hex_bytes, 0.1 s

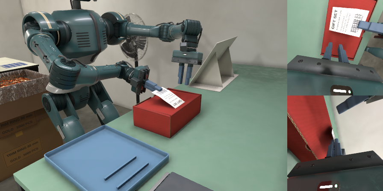R 51 274 784, 76 27 -59, 20 -96 -17, 0. L 155 249 807, -13 98 -17, -79 0 61, 20. Base. Camera 401, -1 35 94, 100 3 0

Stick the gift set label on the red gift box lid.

7FD79E806800800800FFF8D07F4872800800800D25800800800
